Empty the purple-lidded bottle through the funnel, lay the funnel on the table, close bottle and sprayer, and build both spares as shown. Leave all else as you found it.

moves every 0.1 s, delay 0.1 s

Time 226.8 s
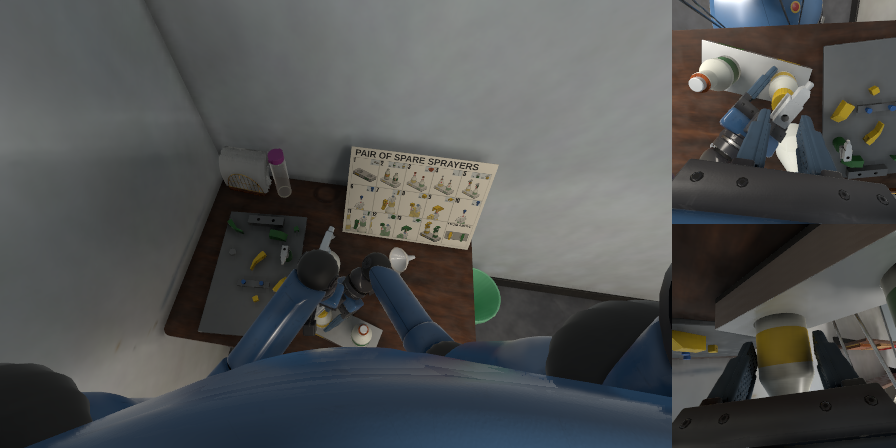C561 R490730298436565460554502416063e551649260 L492695301498600500403498526032e445649238

R499499501500514500500 L500499499501442500500
R499499502500512500500 L500499499501442500500
R500500501500508500460 L500500500501441500500
R500500501500505500460 L500500500500441500500
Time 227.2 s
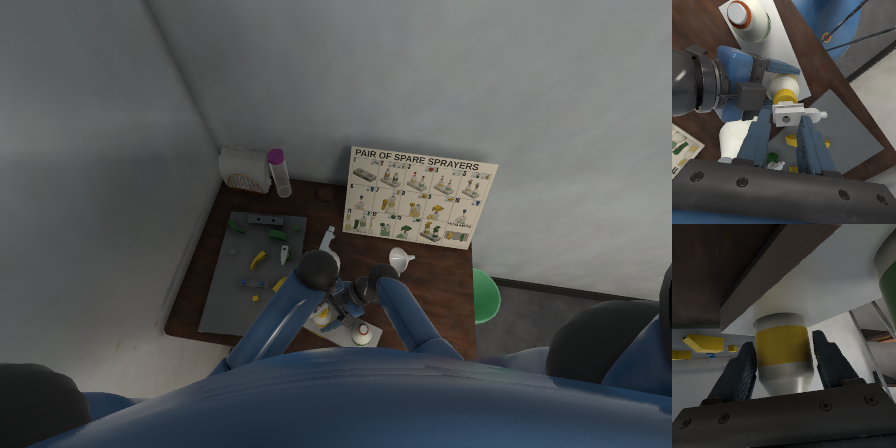C561 R489730299429564472537501407063e554649253 L492695301498600500419499442032e445649238

R500500500500502500460 L500500500500442500500
L500500500501442500500
R500500500500500500460 L500500499501442500500
R500500500500500500490 L500501499501445500500
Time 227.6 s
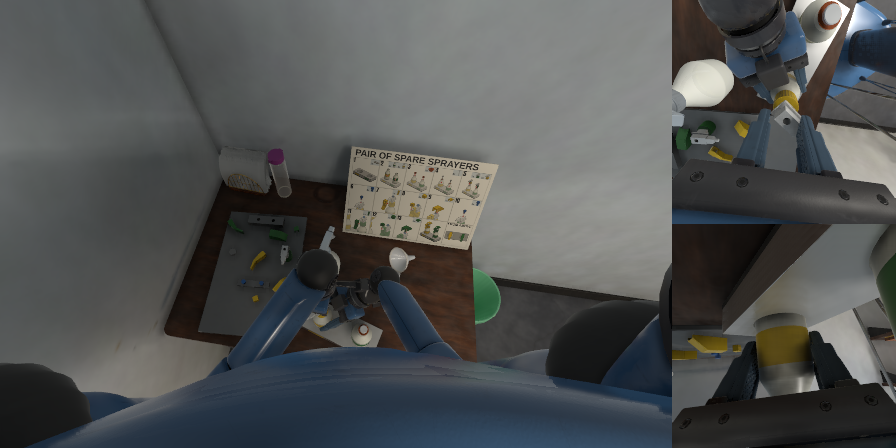C561 R489730299428564474535501406056e555649251 L492695300499600499494499400032e445649238

R500500500500500500490 L500503500501449501500
R500500500500500500490 L500505500501459501500
L500507500501470500500
L500507500500482500500
